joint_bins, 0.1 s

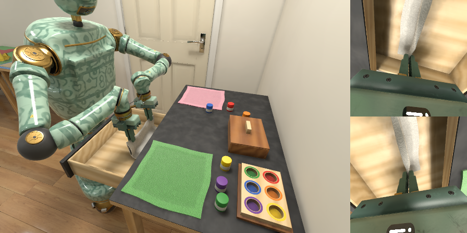R joints 63 44 -72 129 95 -120 27, 405 -168 777, 12 -1 -99, 99 1 12, 4. L joints 82 16 -93 112 96 -111 43, 411 14 774, 15 1 -99, -99 -1 -15, 4. Torso joints 228. Base. Camera 767 -662 1298, -25 79 -56, 95 31 1

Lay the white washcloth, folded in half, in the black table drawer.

125 129 127 131 122 128 130 0 127 128 126 131 124 128 132 0 128 128 128 128
